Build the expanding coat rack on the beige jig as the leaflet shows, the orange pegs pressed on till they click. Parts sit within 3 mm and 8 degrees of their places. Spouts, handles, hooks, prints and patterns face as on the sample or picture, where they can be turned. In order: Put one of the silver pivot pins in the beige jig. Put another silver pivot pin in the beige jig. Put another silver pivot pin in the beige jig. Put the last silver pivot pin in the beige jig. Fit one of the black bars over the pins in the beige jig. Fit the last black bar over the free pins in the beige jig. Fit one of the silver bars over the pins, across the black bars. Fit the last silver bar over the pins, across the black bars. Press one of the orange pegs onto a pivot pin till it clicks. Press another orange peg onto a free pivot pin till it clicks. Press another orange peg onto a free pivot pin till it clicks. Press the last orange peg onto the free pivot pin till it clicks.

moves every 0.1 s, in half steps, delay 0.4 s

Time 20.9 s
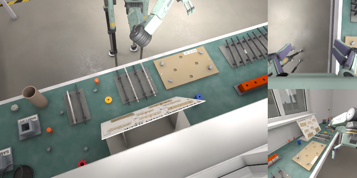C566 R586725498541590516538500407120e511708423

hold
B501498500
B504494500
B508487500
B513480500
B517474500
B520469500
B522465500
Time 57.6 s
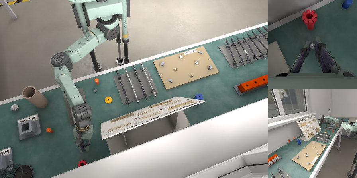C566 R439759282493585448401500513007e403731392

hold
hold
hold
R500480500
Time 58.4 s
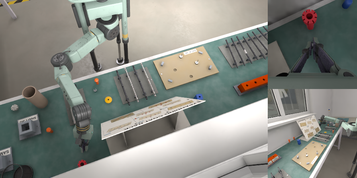C566 R439759282493585448401500513003e403730391

R500424500e522464489
R500446500
R502468499
R500486500
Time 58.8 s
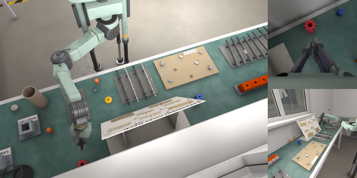C566 R439743282493585448401500513003e406721390

hold
hold
R499500498
hold
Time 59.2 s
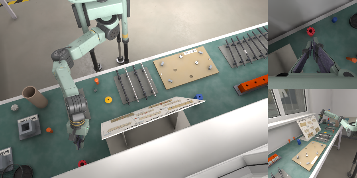C566 R439733282493585448401500513003e408717389

B499501500
B492504500
B479509500
B466514500
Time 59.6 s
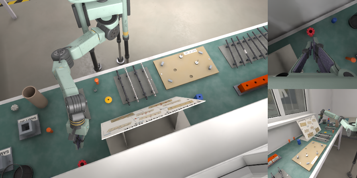C566 R439732282493585448401500513003e408717389

B455518499
B449521499
B446522500
B450521500
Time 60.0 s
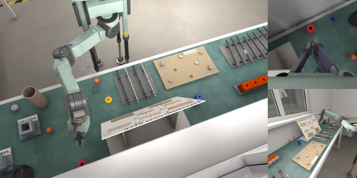C566 R440733291493585448401500513003e409717398

B458518500
B471513499
B486506500
hold
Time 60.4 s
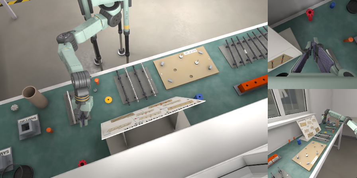C566 R442732315493585447401500513003e411717422

hold
hold
hold
hold
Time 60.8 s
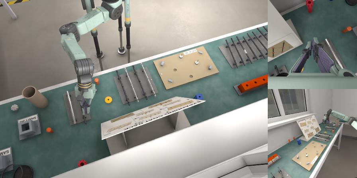C566 R443732324493585447401500513003e412717431

hold
R522500509500496500500
R545500521500492500500
R569502533500486500500
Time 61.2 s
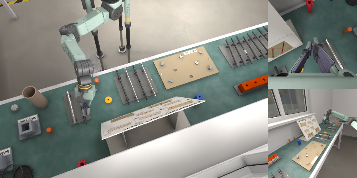C566 R443732323493585448401500513003e412717430

R586502539500482500500
R594502543500482500500
R601502545502480499500
R598502545502480499500
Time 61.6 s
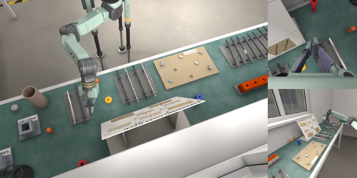C566 R452733328496585447400500507003e411717431

R598502545502480499500
R598504545502482499500
R599504546500480500500e527504480
R598502545500480500500
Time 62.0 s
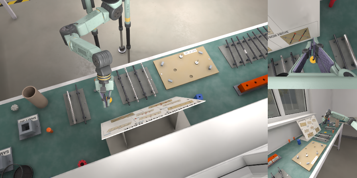C566 R473733337504585447400500493003e413718430

R598502545500480500500
R598502545500480500500
R599502546502480499500
R597502543502482499500
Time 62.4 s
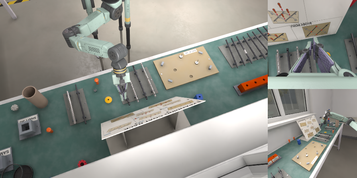C566 R494734347511585448402500479003e419718426

R598502545500480500500
R598502545500480500500
R598502545500482500500e558502477
R599504546500480500500e559502479
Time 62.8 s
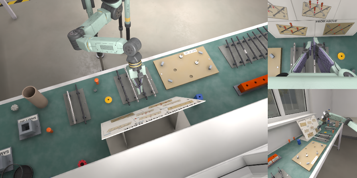C566 R515734357518585451406500465003e428716421

R598504545502480499500
R598502545500480497500
R599500546499480498500
R596502546500482500500
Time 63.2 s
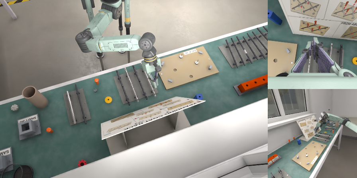C566 R537735367525585454412499452003e440716417

R595504544500482500500
R595506544499480498500
R596508546499478498500
R595516544500478500500
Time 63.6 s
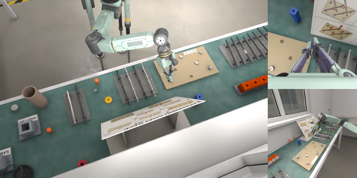C566 R558735377532585458420500440003e454714414

R594526543502480499500e572518499
R579540536500486497500e562526499
R564552530
R537550517
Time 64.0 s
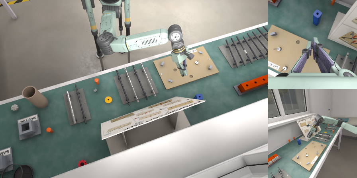C566 R579737386538585463431499428003e470714413

R513544508500500500500
R501530502
R499518498
R500510500
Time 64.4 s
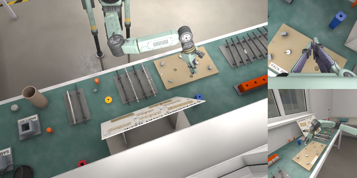C566 R593747393540585466435500424003e481719413

hold
hold
hold
hold
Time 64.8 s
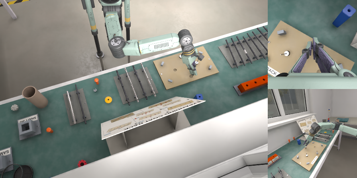C566 R593752393540585466435500424003e480721413

hold
R498500497
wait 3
R500514503
R500526503
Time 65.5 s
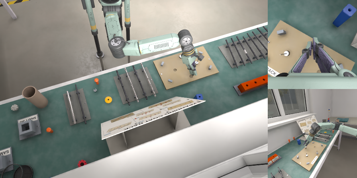C566 R593752392540585466435500424003e480721413

R500528503
R500522500
R500512500
hold
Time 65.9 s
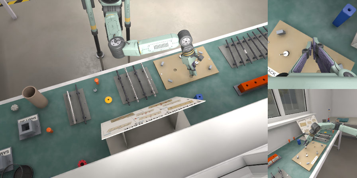C566 R593754393540585466436500424003e480722412

hold
R500500500500500500510
R500500500500500500508
hold
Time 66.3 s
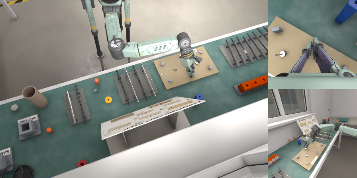C566 R593758393540585466435500424003e480724412

hold
hold
hold
R500476500
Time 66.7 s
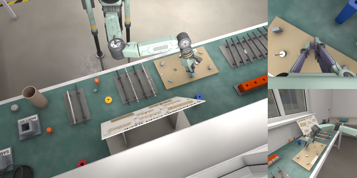C566 R593758393540585466435500424014e479724412

R497450500500502500504
R480426497500508500500
R457420492501516502505
R428432486501522502500
R408452483500526500500
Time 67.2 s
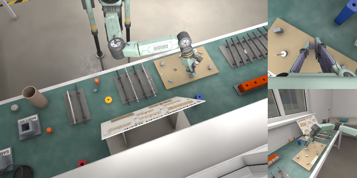C566 R593753393540585466435500424014e480721413

R396470480502526499500
R391482481503524500500e418496501
R391492481501522502500e421502504
R389498480501522502503e417500509
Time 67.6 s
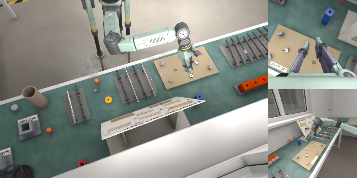C566 R578738390535585460424500435019e471713413

R389500480501522502500e415504513
R386500480502522503500
R389502480504522502500
R387502479503522500500
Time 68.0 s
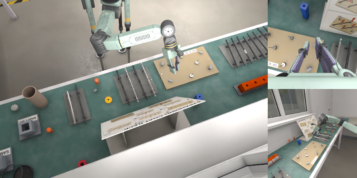C566 R555735386528585456414501448020e453712414

R390502479501520502500
R391502481501520502500
R389502480501522502503e428516534
R389500480501522502500
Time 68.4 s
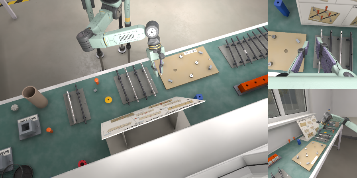C566 R530735382520586453407501463022e434714419

R391500481501520502500
R391500481501520502500
R391500481501520502500e437486556
R391502481501522502504e439478562
